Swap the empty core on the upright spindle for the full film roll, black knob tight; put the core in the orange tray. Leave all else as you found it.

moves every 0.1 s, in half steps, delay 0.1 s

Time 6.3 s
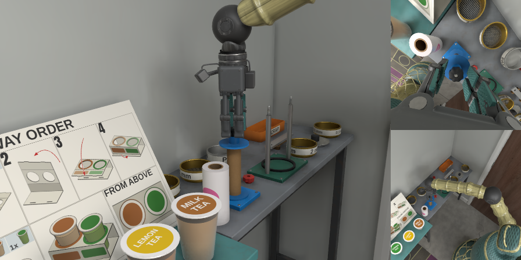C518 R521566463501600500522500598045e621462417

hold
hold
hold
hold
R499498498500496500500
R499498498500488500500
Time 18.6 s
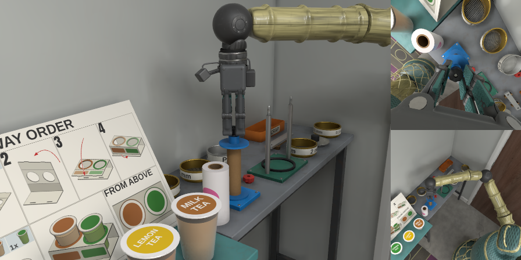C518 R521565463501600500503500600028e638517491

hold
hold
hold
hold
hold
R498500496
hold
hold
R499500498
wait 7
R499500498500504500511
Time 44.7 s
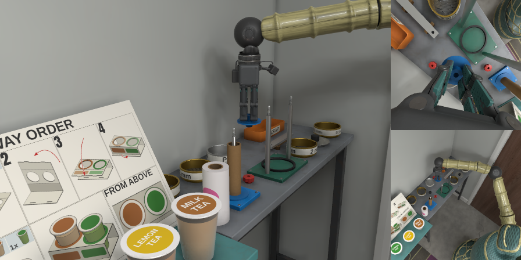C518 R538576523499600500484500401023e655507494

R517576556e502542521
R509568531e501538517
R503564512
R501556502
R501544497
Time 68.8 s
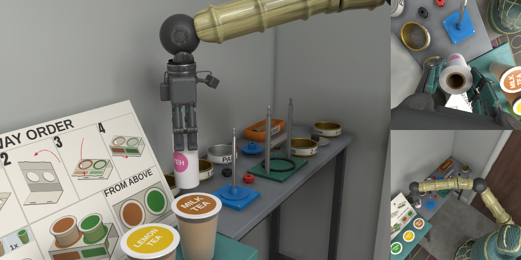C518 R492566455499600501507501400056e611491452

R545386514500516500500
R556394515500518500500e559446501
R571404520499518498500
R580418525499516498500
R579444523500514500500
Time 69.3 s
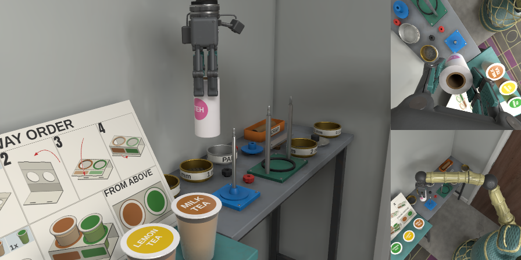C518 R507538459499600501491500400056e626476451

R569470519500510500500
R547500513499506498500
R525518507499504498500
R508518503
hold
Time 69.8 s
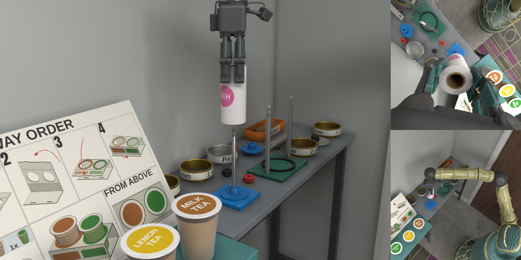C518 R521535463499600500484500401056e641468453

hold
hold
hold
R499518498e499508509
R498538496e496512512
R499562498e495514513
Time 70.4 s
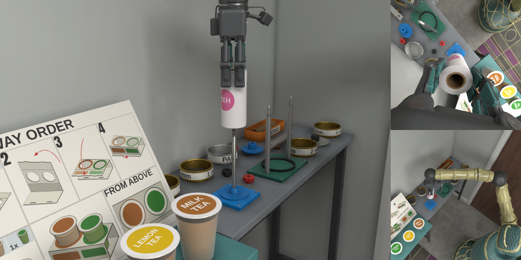C518 R521538463499600500484500401056e641469454

R499576498e494516516
R501584497e490520517
R500586500e488520518
R500586500e485522517
R501584497e485522515
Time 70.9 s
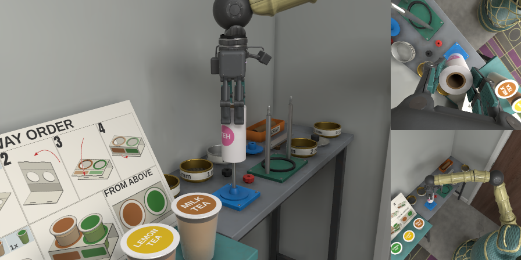C518 R520560463499600500484500401056e638474458

R502574499e486520512
R500560500e487518510
R501544497
R501532497
R500522500
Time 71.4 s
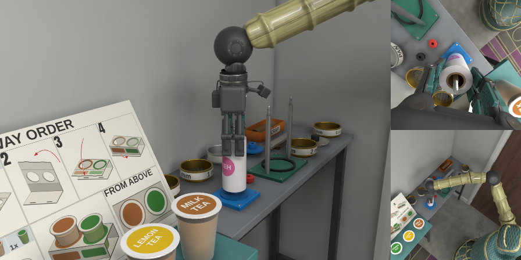C518 R520578463499600500484500401056e635479462

R500520500
R500512500
hold
hold
R500504500500500500512
hold
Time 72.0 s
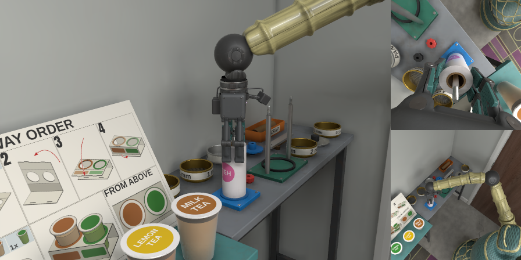C518 R520581463499600500484500401056e633480462

hold
hold
R501486497
R500466500
R500440500
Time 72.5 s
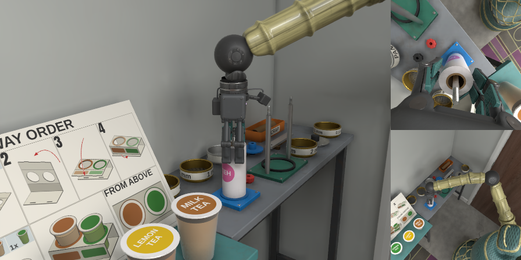C518 R520581463499600500484500401068e634480462

R501416502e520478492
R504410516e524480496
R512426538e524488505
R519454566e526500520
R526484593e527514534
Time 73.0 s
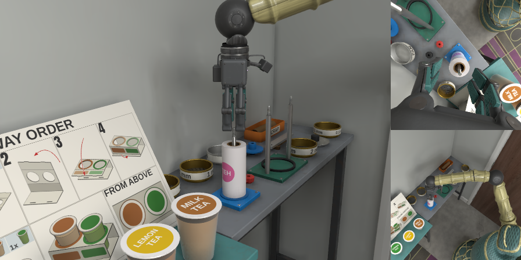C518 R522561467499600501484500401068e639475461

R532508608e527524543
R533524610e524530546
R532536608e519536546
R531546606e517538545
R531552604e514540544
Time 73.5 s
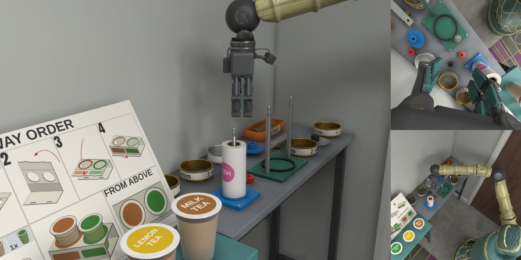C518 R530563495499600500484500401068e646482472

R529554601e511542543
R529560596e508546540
R529564594e507548538
R526568589e505550537
R523570577e500548532
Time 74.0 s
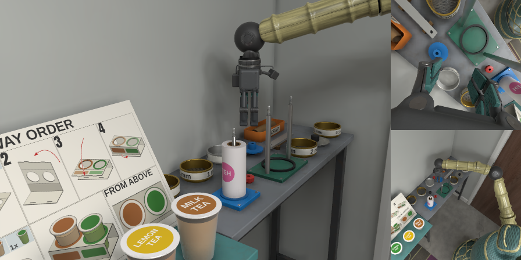C518 R538579523499600500484500401068e649495484

R518564558e500542526
R509548533
R504526514
R501510502
hold
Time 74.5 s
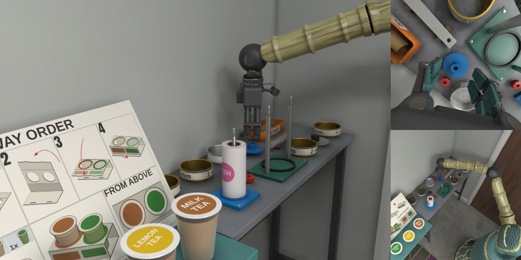C518 R542594537499600500484500401068e649504490

hold
hold
hold
R498498496
hold
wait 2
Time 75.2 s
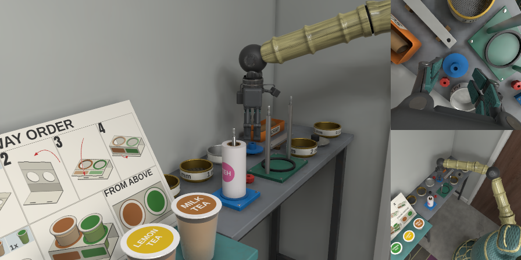C518 R542594537499600501484500401068e649504490

R498520501500500500477
R496540500
R497544499
R500534500
R500516500
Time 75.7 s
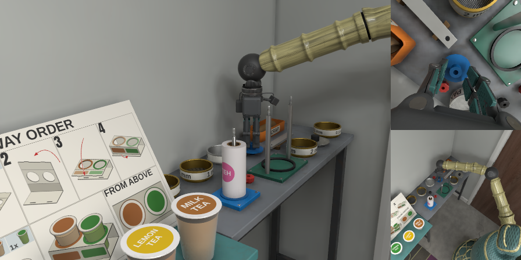C518 R542602537499600500484500401045e648507491

R499504498
hold
hold
R500500500500500500474
hold
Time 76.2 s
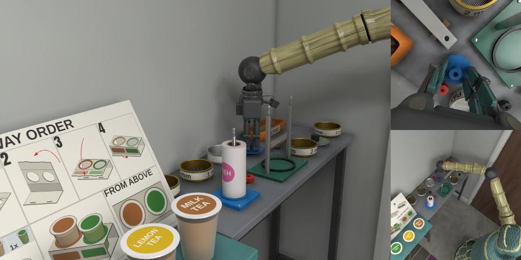C518 R542603537499600501484500401045e647508491

hold
hold
R499494498
R499474498500500500495
R499452498e507484495
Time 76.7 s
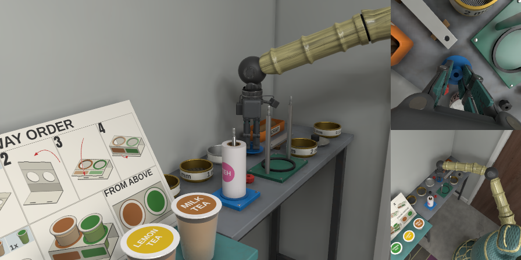C518 R542602537499600500484500401023e647508491

R498434494e510478492
R496426484e507470486
R487420458e503456475
R478420427e499448466
R472422408e495446461
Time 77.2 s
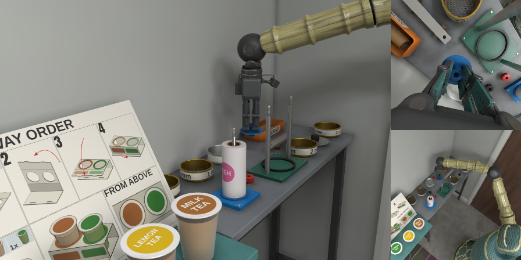C518 R540584531499600500484500401023e649500488

R471428399e494448459
R469432394e491450458
R468436392e488452455
R467442390e483456453
R466444388e482458451
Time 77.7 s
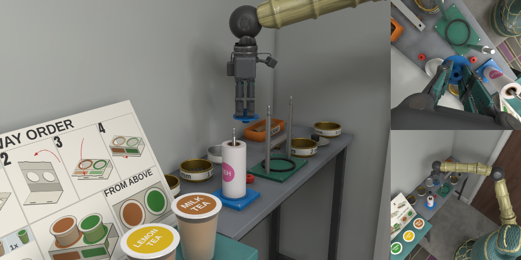C518 R532565502499600501484501401023e648485476

R466448386e480462452
R466454386e477466451
R466464388e475472452
R471476399e476478458
R479496429e480488472
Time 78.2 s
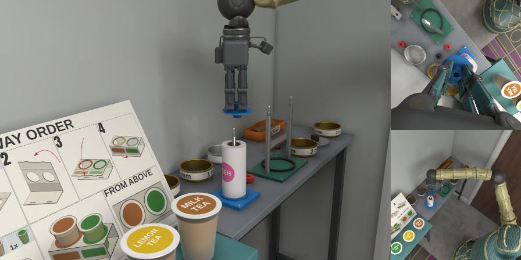C518 R522553471499600501484501401023e642475462

R487514458e484498487
R493514483
hold
hold
hold
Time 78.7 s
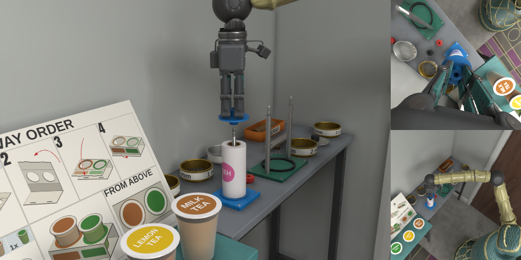C518 R520554463499600500484500401023e639473458

hold
hold
R501500502
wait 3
R501508497
R501516497
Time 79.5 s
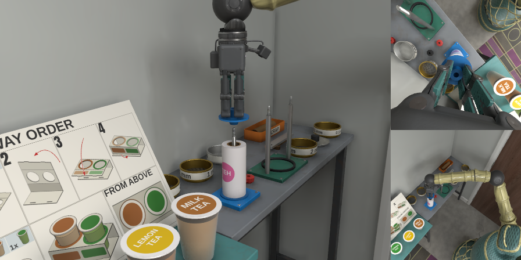C518 R520555464499600500484500401023e639473458

R499518498
R499514498
R499508498
hold
R500500500
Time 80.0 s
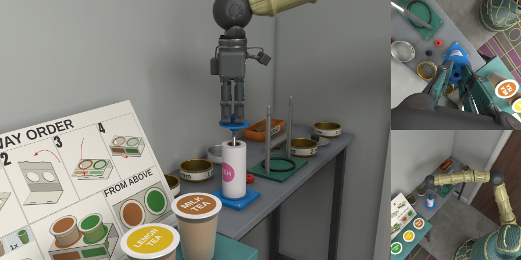C518 R520558463499600500484500401023e638474458

hold
R500502500
R499520498
R499538498
R500546500
R502542499e492514512
R501534497
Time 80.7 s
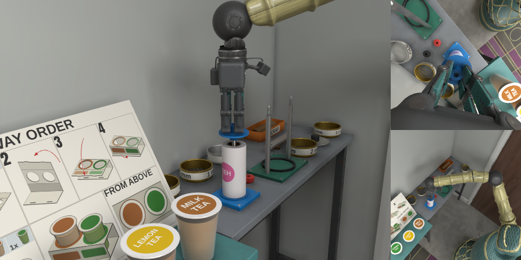C518 R520565463499600500484500401023e637476459

R500526500
R500514500
hold
hold
R499502498500500500522
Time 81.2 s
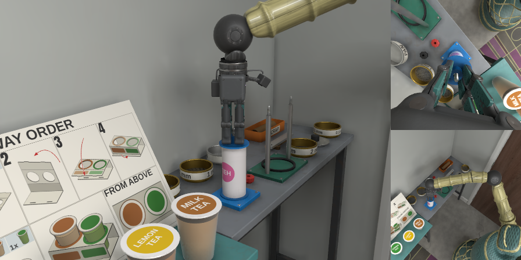C518 R520571463499600500484500401023e636477461

hold
hold
R500500500
R500486500
R500464500
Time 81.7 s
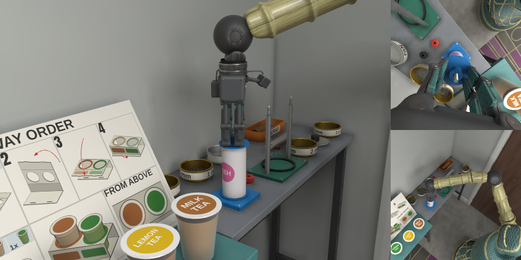C518 R520571463499600500484500401045e636477461

R500442504
R500432515e511488495
R499448539e508502508
R498484568e501520523
R498528588e493536535
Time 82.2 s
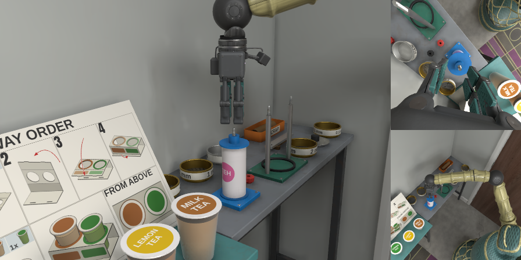C518 R520558467499600500484500401045e638475460

R496564595e487546542
R498588588e484554544
R497602575e481556543
R498610557e480556536
R500610541e480552530
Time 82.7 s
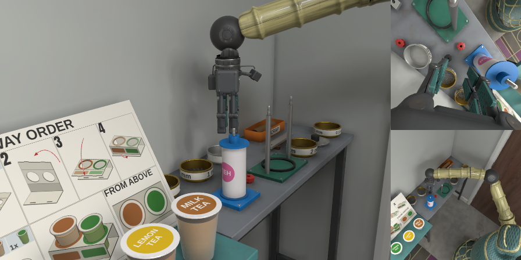C518 R519575491499600500484500401045e635488471

R501596523e483542522
R500568511e486530514
R499538503e492516508
R500516500
hold
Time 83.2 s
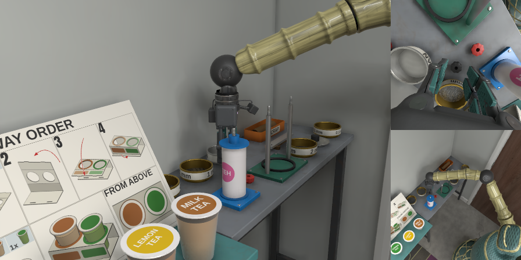C518 R519597497499600500484500401045e631498476

hold
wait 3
R501498497
hold
hold
hold
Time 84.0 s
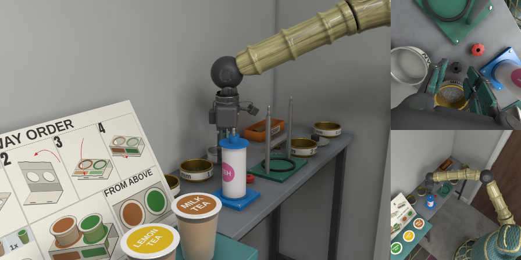C518 R519597497499600500484500401045e631498476

R497514499
R497528497
R497536497
R497536499
R499532498
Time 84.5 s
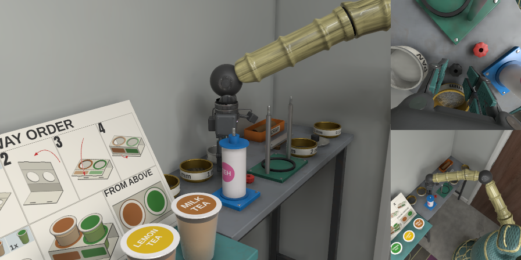C518 R519603497499600500484500401045e630500477

R502524499
R500512500
hold
hold
hold
R502498499500500500479
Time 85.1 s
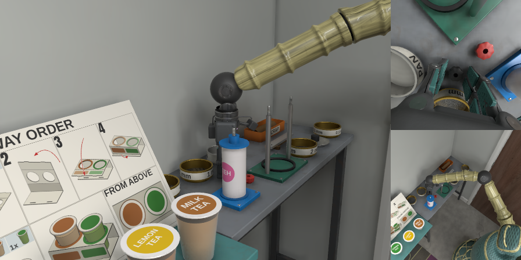C518 R519608497499600500484500401045e628502477

hold
R499500498
hold
hold
R500500500500500500495
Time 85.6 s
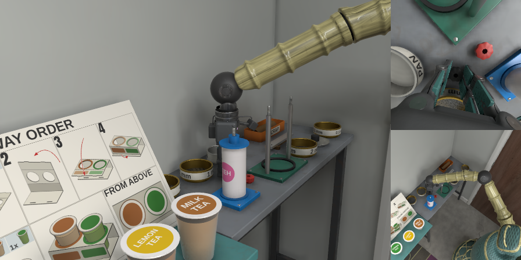C518 R519608497499600500484500401028e628502477

R500488500
R500466500e508490499
R500442500500492500500e514482498
R499428498500480500500e518478497
R499422492500454500500e522482502
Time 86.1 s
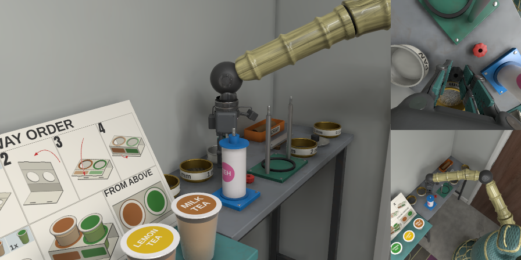C518 R519599497499600500489500401028e630500477

R502422484500422500500e526492511
R502428478500404500500e526498515
R500436474500398500500e521502515
R501444471500396500500e517504515
R502448469499396498500e515508515
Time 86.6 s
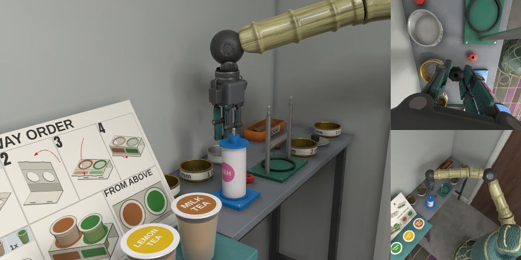C518 R519579491499600500564501423028e637497479

R502450469499394498500e512510514
R500454468498394501500e509510511
R501454465498396501500e508510510
R502454464500396500500e506510508
R502456462500396500500e503508507
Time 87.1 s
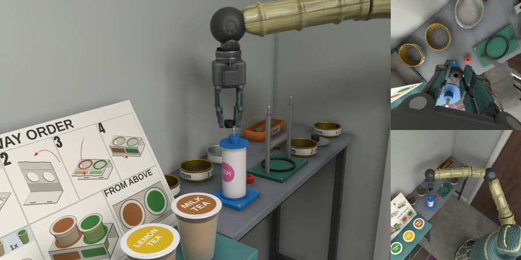C518 R520566482500600499599500512028e640499483

R501458461500394500500e500508506
R502460454500394500500e498508505
R503462449499396498500e496508502
R504474446499404498500e494510502
R502494447497416499500e493514505
